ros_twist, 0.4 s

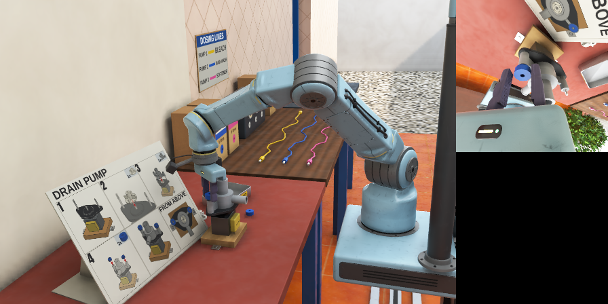R 524 194 153, 0 0 -100, 76 -65 0, 33. Base. Camera 51 1283 643, 33 -89 -30, -94 -33 -5

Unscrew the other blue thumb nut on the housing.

twist: {linear: {x: -0.019, y: -0.011, z: 0.000}, angular: {x: 0.02, y: 0.01, z: -1.58}}
gripper: {position: 0.033}
cmd_vel: {linear: {x: 0.000, y: 0.000}, angular: {z: 0.000}}
